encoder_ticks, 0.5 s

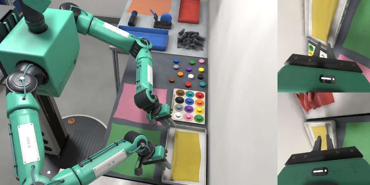R joints 69 60 -82 110 43 -61 -30, 654 -321 74, 62 0 -79, -79 -1 -62, 18. L joints 67 3 -81 87 29 -89 -10, 652 -110 76, 62 0 -79, -79 -1 -62, 21. Torso joints 605. Base. Camera 637 -818 1092, -13 65 -75, 98 19 0
2828,2735,1110,3302,2542,1358,1709,18,2815,2084,1125,3033,2382,1040,1929,21,605,0,0,2048

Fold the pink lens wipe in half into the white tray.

2860,2696,1095,3361,2603,1246,1750,27,2808,2164,1150,3151,2465,981,1930,27,605,0,0,2048
